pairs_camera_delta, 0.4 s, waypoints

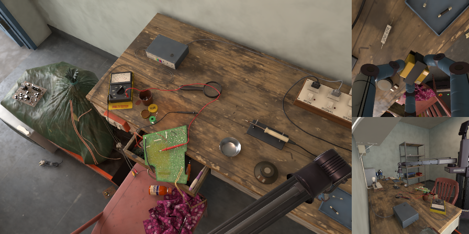R 434 228 924, 17 41 89, -42 85 -32, 41, tips 0 -19 145, 31 16 146, -27 16 146. Camera 1059, -10 -46 -88

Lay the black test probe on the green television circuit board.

position x=+5 y=+22 z=+43 rotation rx=-0.1 ry=-0.1 rz=+0.1 grip=-15 thumb thumb_x=+0 thumb_y=+5 thumb_z=-2 index index_x=-23 index_y=-6 index_z=-9 middle middle_x=+22 middle_y=-5 middle_z=-9
